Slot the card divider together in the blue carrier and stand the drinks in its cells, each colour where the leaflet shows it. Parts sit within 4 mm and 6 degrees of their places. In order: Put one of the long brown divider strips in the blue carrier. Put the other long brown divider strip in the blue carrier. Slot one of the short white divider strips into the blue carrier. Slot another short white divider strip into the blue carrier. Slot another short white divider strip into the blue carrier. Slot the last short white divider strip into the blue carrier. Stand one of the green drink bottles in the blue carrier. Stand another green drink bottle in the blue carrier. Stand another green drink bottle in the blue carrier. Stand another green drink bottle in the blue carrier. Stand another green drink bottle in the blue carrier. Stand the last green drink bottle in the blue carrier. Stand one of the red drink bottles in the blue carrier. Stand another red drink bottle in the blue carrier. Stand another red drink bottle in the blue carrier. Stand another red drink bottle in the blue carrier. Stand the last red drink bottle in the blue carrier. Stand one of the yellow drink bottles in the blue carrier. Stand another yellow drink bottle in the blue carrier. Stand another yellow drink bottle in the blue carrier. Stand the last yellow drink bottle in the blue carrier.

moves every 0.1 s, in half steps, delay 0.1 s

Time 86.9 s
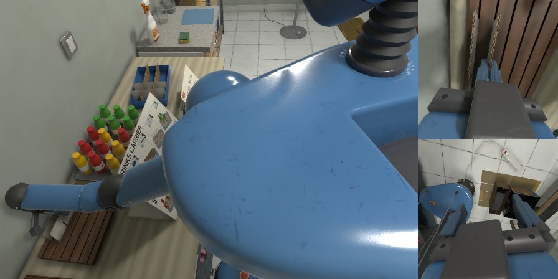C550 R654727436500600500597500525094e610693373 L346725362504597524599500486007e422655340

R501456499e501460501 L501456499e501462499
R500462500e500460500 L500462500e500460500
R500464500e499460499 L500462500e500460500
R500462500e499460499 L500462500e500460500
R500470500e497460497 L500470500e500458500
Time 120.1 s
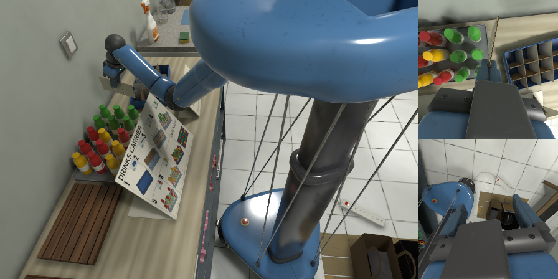C550 R661717508500600500597500525094e618682445 L378684495464592516541500591006e457662441

B538485500
B538485500
B537486500
B535486500
B534486500
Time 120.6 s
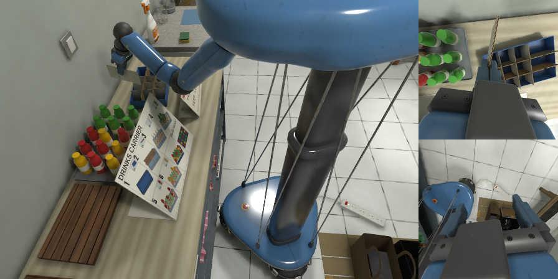C550 R664717531500600500597500525094e620682468 L381684518464592516541500591006e460662464

B533487500
B531488500
B528489500
B526489500
B524490500
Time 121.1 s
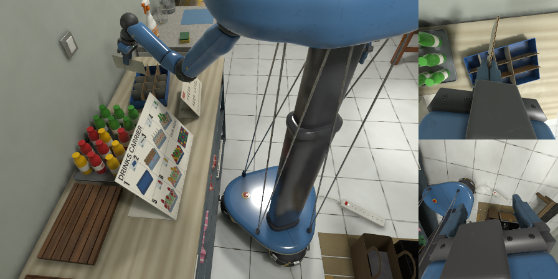C550 R666718550500600500597500525094e623682487 L383684537464592516541500591006e463662483

B522491500
B520493500
B518494500
B515494500
B512495500
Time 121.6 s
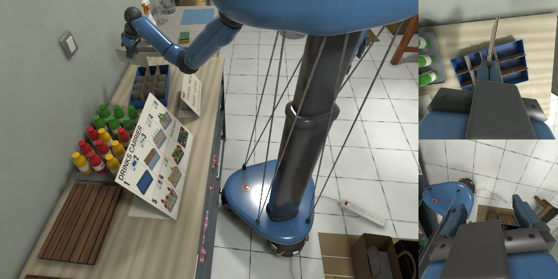C550 R668718562500600500597500525094e624682500 L385684549464592516541500591006e464662495

B509496500
B506498500
B503499500
hold
hold
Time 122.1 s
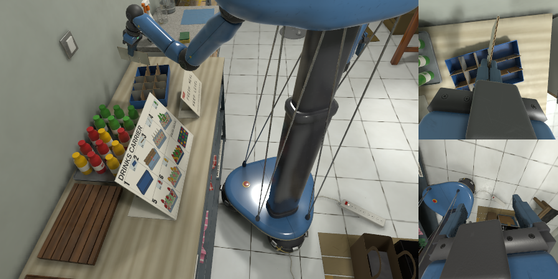C550 R669718567500600500597500525094e625682504 L385684554464592516541500591006e465662500

hold
hold
hold
L507502510
L511504520500496500500
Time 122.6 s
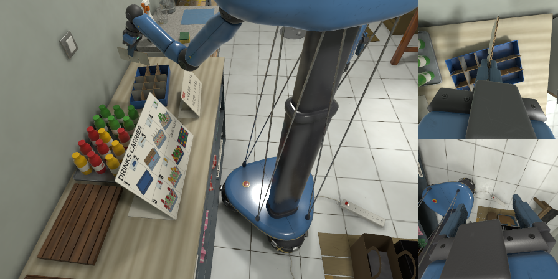C550 R669717567500600500597500525094e625682504 L385684554464592516541500591006e465662500

L517514531500486500500
L522524540501478501500
L525534543501472504500
L525542540500468503500
L524548538501468501500
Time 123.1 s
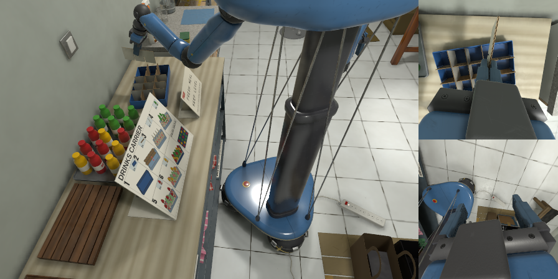C550 R669717567500600500597500525094e625682504 L390689563461591510526500597006e468662505

L521548536501470501500
L521550533500474503500
L518550530500478503500
L514540523
L510524516
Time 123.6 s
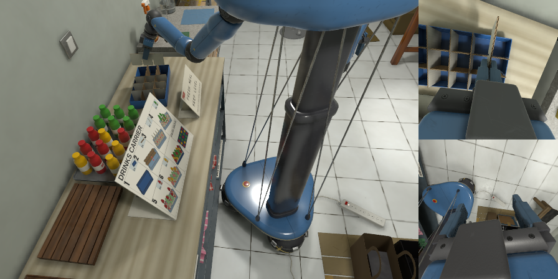C550 R669717567500600500597500525094e625682504 L396703572457590499499501600006e472660512

L506510509501500499500
hold
hold
hold
hold
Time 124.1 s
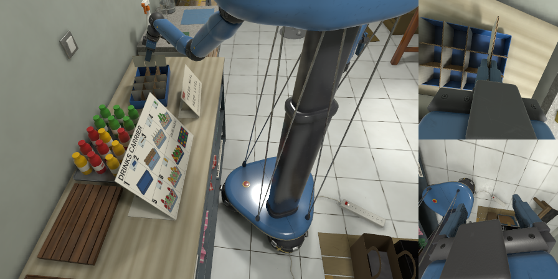C550 R669717567500600500597500525094e625682504 L397707575458591499498500600006e472659513

hold
L500500497
hold
hold
L499498499
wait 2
